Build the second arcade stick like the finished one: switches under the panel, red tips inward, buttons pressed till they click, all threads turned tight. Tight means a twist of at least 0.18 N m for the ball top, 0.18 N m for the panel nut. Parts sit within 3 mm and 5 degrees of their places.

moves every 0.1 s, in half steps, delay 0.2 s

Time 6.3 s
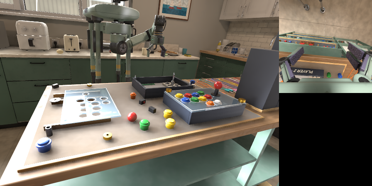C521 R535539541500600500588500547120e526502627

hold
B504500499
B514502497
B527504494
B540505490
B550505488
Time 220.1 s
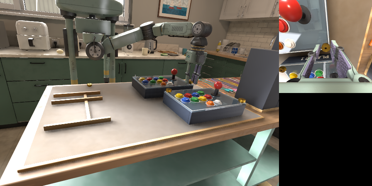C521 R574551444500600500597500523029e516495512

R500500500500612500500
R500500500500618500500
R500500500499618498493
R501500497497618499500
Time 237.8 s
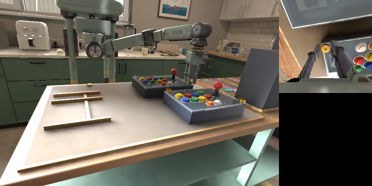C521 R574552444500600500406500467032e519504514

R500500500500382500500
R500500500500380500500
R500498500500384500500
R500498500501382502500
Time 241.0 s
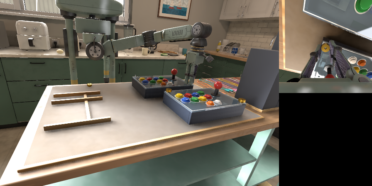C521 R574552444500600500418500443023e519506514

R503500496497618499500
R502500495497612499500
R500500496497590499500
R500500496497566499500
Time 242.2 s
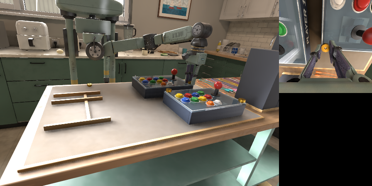C521 R574552444500600500461500592023e520511513

hold
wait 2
R500498500500508500500
R500498500499516498500
R500498500499514498500
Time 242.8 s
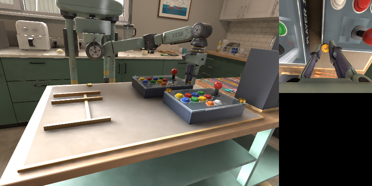C521 R574552444499600500456500590022e520511513

hold
R500498500500504500500
hold
R500498500500502500510
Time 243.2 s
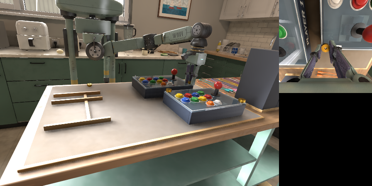C521 R574552444500600500463500593022e520511514

hold
hold
hold
R500498500
R500478500
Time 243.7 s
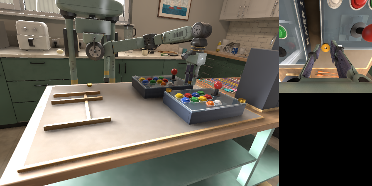C521 R574552444500600500463500593033e520511514

R497456504500496500500
R490446524500470500500e484450516
R482448546500440500500e475444541
R475446559500420500500e470452553
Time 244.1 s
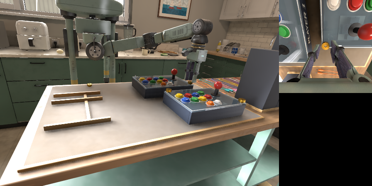C521 R574547444500600500462500593033e520508513

R472450565500412500500
R471468568501408502500
R471488568499408503500e468488563
R472500570499406503500e466494567
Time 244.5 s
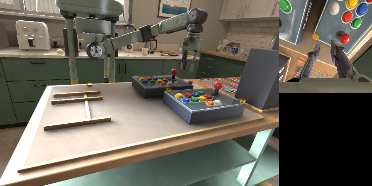C521 R568535458501600500415501552033e512496527

R472506570501406502500e466496562
R470522566501408502500e464504563
R470540566500408500500e460508565
R471550568501408502500
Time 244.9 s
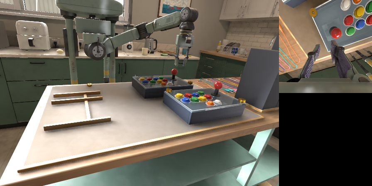C521 R563535471500600500400500493033e506495538

R473550567501410502500e463526561
R476544556500422500500e470534553
R482534542500442500500
R490518524501466502500
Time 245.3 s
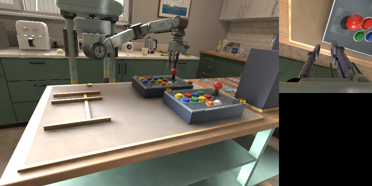C521 R556544486500600500428500431033e497498552

R498504508
hold
R500500500500500500500
hold
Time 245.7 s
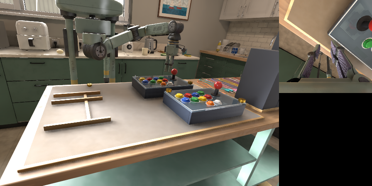C521 R554549492500600500450500413033e493501557

hold
Re508522502
Re516548505
Re518554504
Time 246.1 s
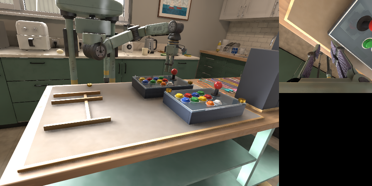C521 R554549492500600500450500413033e494502558

Re518550499
hold
hold
hold
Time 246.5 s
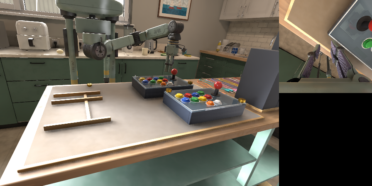C521 R554549492500600500450500413033e497511558

hold
B500501500
B500506500
B500514500
B500522500
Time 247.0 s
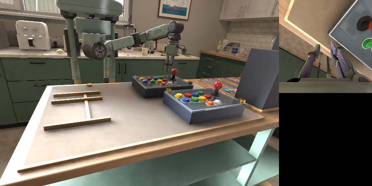C521 R554549492500600500450500413033e498512558

B500529500
B500534500
B500536500
B500536500
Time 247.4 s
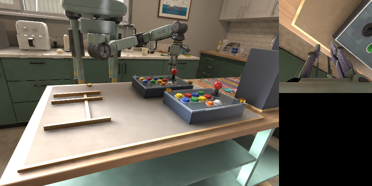C521 R564549496500600500450500413033e509512563

B500536500
B500532500
B500526500
B500519499
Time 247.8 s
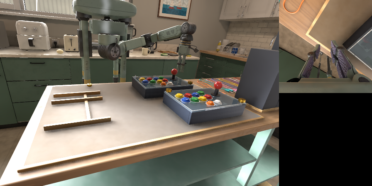C521 R577549501500600500450500413033e520512567

B500510499
hold
hold
hold
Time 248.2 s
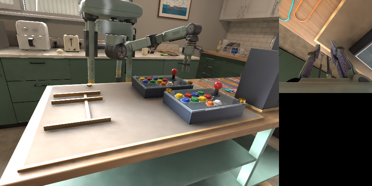C521 R585549505500600500450500413033e528512571

hold
hold
hold
R474498482e489472501
R448498463e485460501
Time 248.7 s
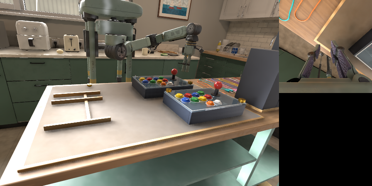C521 R585549504500600500450500413033e528512570

R424496448e489472501
R409496438e495482498
R403496435
R401496436
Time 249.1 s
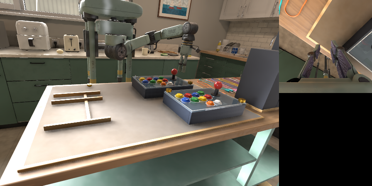C521 R575549497500600500450500413033e526506571

R398496435
R399496437
R396496439e524488469
R396496443e525488463
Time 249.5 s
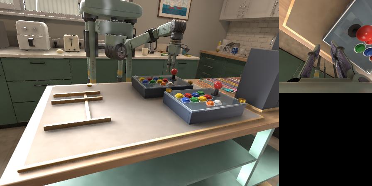C521 R553548483501600500450501413033e526501568

R394496444e522474456
R394496448e525472450
R391496450e539490438
R390498453499502503500e549502423
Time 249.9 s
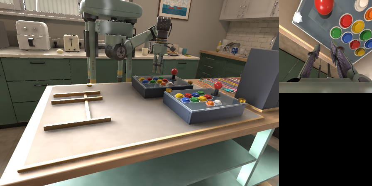C521 R530547470501600501450501413033e531496560

R389498456e553508405
R388500458e544496396
R386506462e539496380
R386510467e535504364
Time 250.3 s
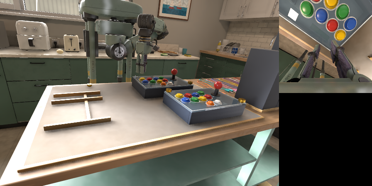C521 R506546460501600501449501414033e540494543

R382514469e529512345
R383518470e514518330
R383520473e495518320
R383520473e473516321
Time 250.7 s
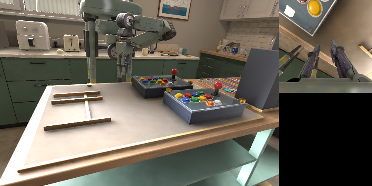C521 R481549453501600500449501414033e547493514

R384520475e450506334
R386518478e434510342
R402514483e431500378
R422512486e440488419
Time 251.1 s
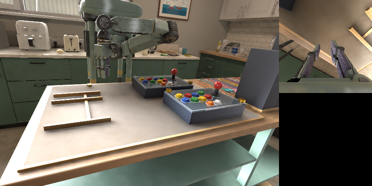C521 R456553448501600500449501414033e541495476

R458506491e466490464
hold
hold
hold
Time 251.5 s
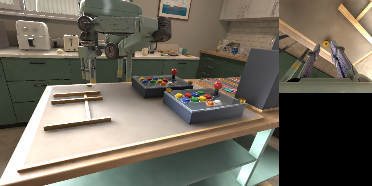C521 R440556445501600500449500414033e529493457

hold
hold
R499500498
hold
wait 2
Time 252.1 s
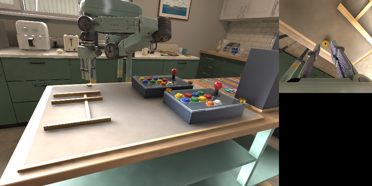C521 R440556444500600500449500414033e529494457

R498528501502500499503
R499552503
R499548503
R501530502
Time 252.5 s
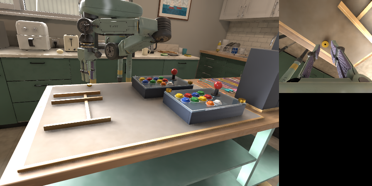C521 R439560445500600501449501414035e529494456

R500516500
R500510500
R500506500
hold
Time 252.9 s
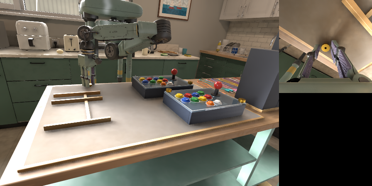C521 R439566445500600501449501414036e529496455

hold
R500500500500500500477
hold
hold
hold
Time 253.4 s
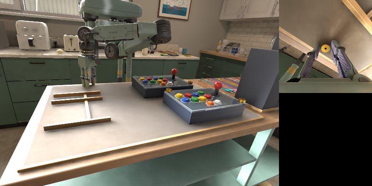C521 R439566445500600501449501414031e529496454

hold
hold
hold
hold
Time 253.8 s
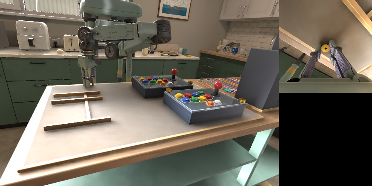C521 R439567445500600501449501414023e529496454

R500496500
R500478500497500499500
R505460502497498499500e507492512
R533458507500482500500
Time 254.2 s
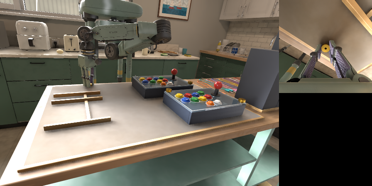C521 R439566445500600500449500414023e529496454

R564462513501464502500
R587462518500452500500
R596462521502446499500e562506621
R601466522502442499500e557514633
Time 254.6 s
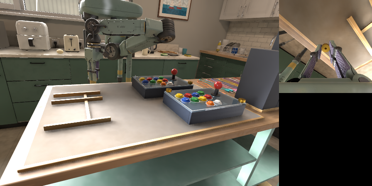C521 R452555447500600499470499405022e539494471

R604470523502442499500e544518638
R604474523501442497500e529518637
R606478522501440497500e511502649
R606486522502440499500e490488653
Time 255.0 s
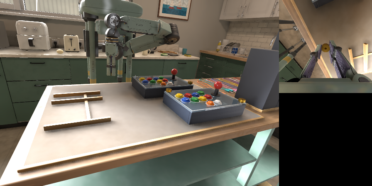C521 R471549452499600499508499400022e548498494

R603490521500440500500
R587494518499450498500
R568496513501462497500e480494572
R541498507502478499500e482486542
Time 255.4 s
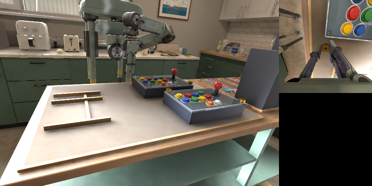C521 R495546457499600499553499416022e547499531

hold
hold
hold
R497512499
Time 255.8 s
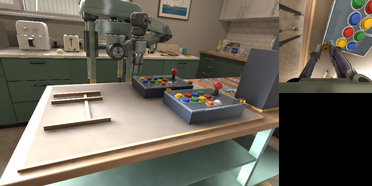C521 R500546458500600500562500421022e544498536

R496522497
R498520496
R501512497
R500506500
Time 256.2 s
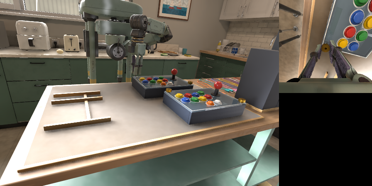C521 R500549458500600500561500421022e545498536

hold
hold
R498504501502500499500
R497504499
R499504498500500500500
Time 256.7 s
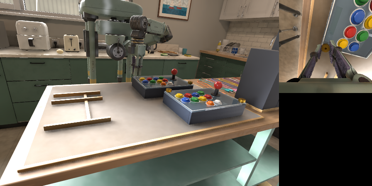C521 R500549458500600500561500421022e545498535

R501504497
R504504498
R503504501
R502504504
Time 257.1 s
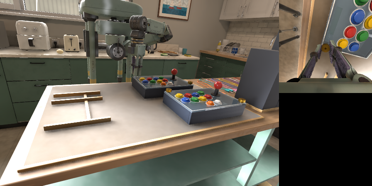C521 R500549457500600500562500421022e545498535

R500504504
hold
R497504504
R496504502
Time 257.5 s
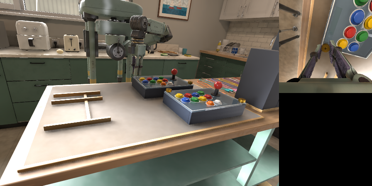C521 R500549458500600499562499421022e545498536

R496504500
hold
R499502498
hold
